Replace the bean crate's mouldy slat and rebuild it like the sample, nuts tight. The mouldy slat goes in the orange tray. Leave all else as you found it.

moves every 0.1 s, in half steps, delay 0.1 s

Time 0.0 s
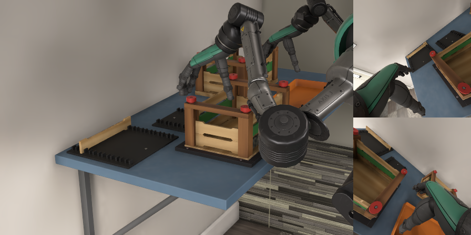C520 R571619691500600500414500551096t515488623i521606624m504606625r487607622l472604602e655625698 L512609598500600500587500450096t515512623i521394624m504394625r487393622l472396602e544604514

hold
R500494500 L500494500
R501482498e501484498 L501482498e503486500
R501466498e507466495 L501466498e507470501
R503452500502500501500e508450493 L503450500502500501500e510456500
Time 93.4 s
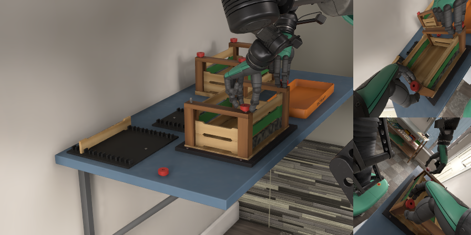C520 R570624669501600501453501412037t515520625i524572626m507572625r490540562l478540557e648540717 L537624615500600499552499415037t515480624i524428625m506428625r490459563l479460557e527541521

R500498500500566500500r500500502 L499498502501570498500r500500502l500500502
R501498498500556500500r500500502e527504499 L499498502500558497500r500500502e494454513
R500500497500554500500r500500502l501500501 L500498500500554497500
R500500500500552500500r500500502 L498498499500552500500e491448537
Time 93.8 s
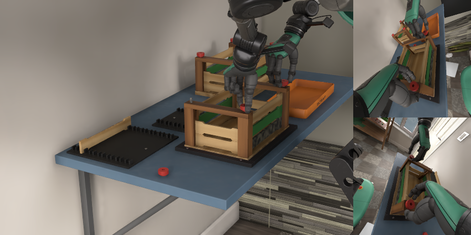C520 R571623668501600500418501443036t516521624i524572626m507572625r490540564l478540558e656538717 L537624615500600499505499400036t515479624i524428625m506428625r490459565l478460559e529534518

R499498502502550501500l500499501 L497498500500548500500l501501501e494476521
R499500502502548501500l500499501 L497500500500546500500
R500500500500546500500 L500500500501546498500e495538493
R500500500501546498500 L500498500501546498500
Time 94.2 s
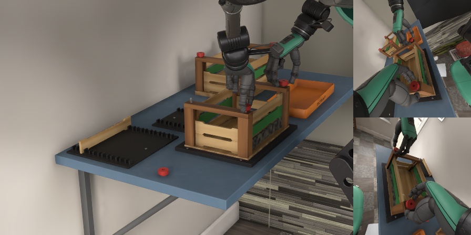C520 R570623668500600500403500475036t516521624i524572626m507572625r490540566l478539560e660542717 L537624615499600500471499404036t515479624i524428625m506428625r490459566l479461560e527528523

R500500500501554498500 L501500498501554498500e497558500
R500500500501578498500 L500500500500580500500
R499500502503600500500 L500500500500602500500
R497500500503612500500 L500498503501612498500
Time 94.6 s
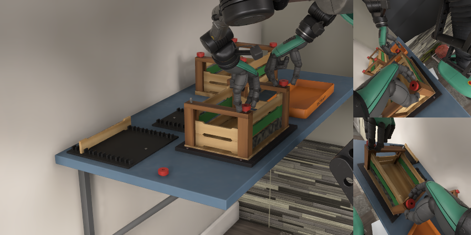C520 R571623668501600500401501513036t515521624i524572626m507572625r490540566l479539560e658546716 L537624615500600499437499422036t515479624i524428625m506428625r490459566l479461560e526539524

R497500500503614500500e391546482 L500500503501614498500
R499500502503614500500 L499500502500614500500
R500498500503612500500e396548463 L500500500499614502500e492500602
R503500497503610497500e406540457 L500500500499612502500
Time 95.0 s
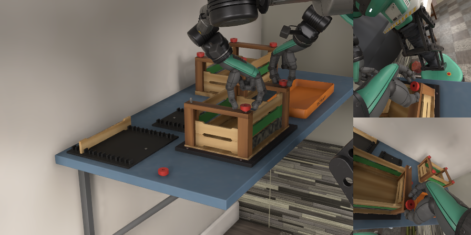C520 R570623669499600499450500587036t515521624i524572626m507572625r490540566l479539560e638556713 L537624615501600501400501502036t515479624i524428625m506428625r490459566l479461560e522543542

R503500497503596497500e419516463 L500498500499596502500
R500500497503556497500 L498500499497556503500
R498500499501520498500
hold
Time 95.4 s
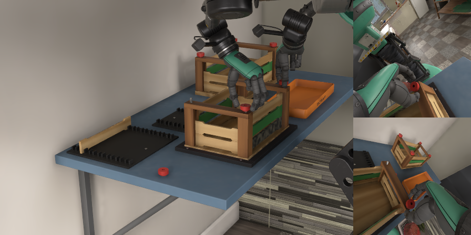C520 R570623668499600500502500600036t515521624i524572626m507572625r490540566l479539560e623561707 L537624615501600500416501554036t515479624i524428625m506428625r490459566l479461560e522543557

hold
R503498500t500503500i500495500m500496500e496488502 Lt500497500i500503500m500504500
R504498501t500509500i500489500m500490500e495482503 Lt500491500i500509500m500509500
Rt499511500i500493500m500489500 L498500499500502500500t500489500i500511500m500511500
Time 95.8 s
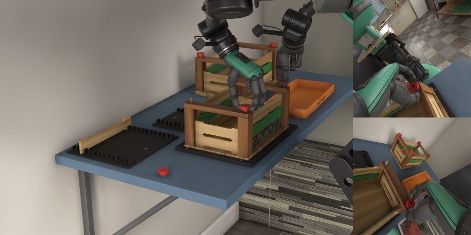C520 R570623668500600500503500600032t516523624i524570626m507570626r490540566l479539560e623560706 L537624615500600500416500554033t515477624i524429625m506430625r490459566l479461560e522542558

R502500501498496499500t499509500i500493499m500494499 L498500499500496500500t500498500i500501500m500501500
R500500500498472499500t500500499i500497499m500499499e508476509 L500500500500472500500t501491498i499503499m500504498r500500498l500499498
R500500500500444500500t501508497i499492498m499496498r500500499l500500499 L500500500500444500500t502483495i498506498m500508496r500500497l501500497
R500500500500416500500t502518494i498489497m499491497r500500497l501500497e547454530 L500500500502416501500t502478492i498510497m500511495e498500432
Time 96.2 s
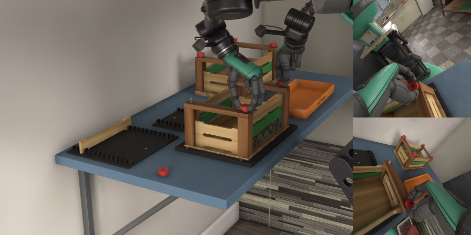C520 R570623668500600500489500599022t515527625i524564626m507564625r490540566l479539560e623557708 L536624615500600499410500543021t515471624i524436625m506434625r490459565l479461559e522543556

R501500498497396500500t503524492i498487496m499489496 L501500498502396501500t502480493r500500497l501500497
R501498498497388500500r500500497l501501497 L501500498500388500500t501486496i499508498m499510497r500500497e509496402
R501498498499386502500t502524492i498486496m500490496r500500497l501501497 L500500500501386498500l500500498
R501500498499386502500t502523492 L500500500502386501500t501483494i499509497m499511496r500500497l500500498e523488405
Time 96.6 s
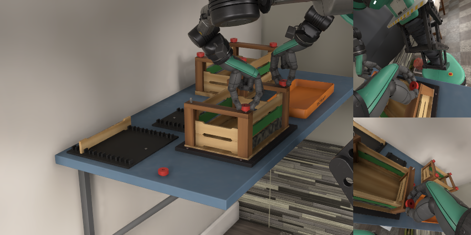C520 R570623669501600500425500566018t516529624i524563626m505562625r490540562l479539556e637547714 L537624615500600499404500470019t516469624i523436625m506435625r490460561l479461555e522543540

R503500497497388500500r500500497l500500498 L500500500502388501500t500485495i499508498m500509497l500500498
R501500498497404500500i497486495r500500497l500500498 L497500500502404501500t500482494i499509497m500510496r500499497l500499498e523480436
R501500498496422502500 L497500500500420500500t500480493i499509497m500512496l500499498
R501500498496432499500r500501497l500501498 L497500500500430500500t500479493i498510497r500499498
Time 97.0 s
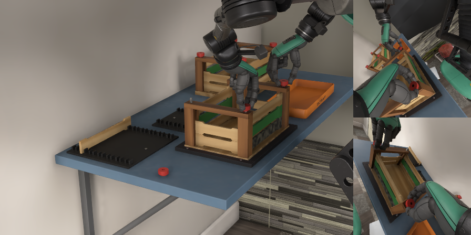C520 R571623669500600501400500498018t515530624i524563626m506562625r490540559l479540553e656541717 L537624615500600499450499414019t516469624i524437625m506435625r490459558l479460553e527540522

R501500498496438499500e493460499 L498502499502436501500i498510497r500499498l500499499e513498474
R503500497497444500500 L498502499502444501500m499512495l500499499e514518473
R501500498498448499500 L498502499500448500500
R500500500500450497500r499501499l500501499e471476497 L497500500500448500500r499499499l500499499e514538480
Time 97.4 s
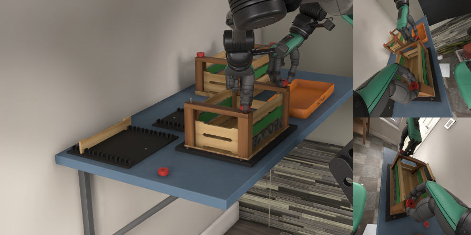C520 R571623669499600500409500459018t514530624i524563626m506563625r490541557l479541552e656533717 L537624615500600500487500401018t516469624i523437625m507435625r490458556l478459551e530539516

R500500500501450498500e492516504 L497500500500446500500
R501500498500442500500t503519494i498487496m500491496r500502499e502548504 L497500500502440501500e510540490
R501498498497440500500t503522493i498486495m500490496e496554502 L497500500502440501500
R501494498497460500500t503523492 L497494500502460501500
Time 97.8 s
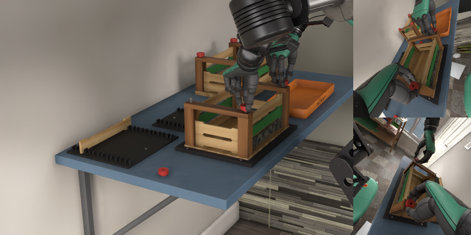C520 R571623669500600501434501425018t515529624i524563626m506562625r490542556l478542551e653534717 L537624615501600500531500405018t516469624i523437625m506436625r490457556l478458551e532546513

R501492498 L497492500
Rt504523492r499500500 L497492500
R500496500t503516495i498490496m500493497
R500498500t504518494i498488496m500492497
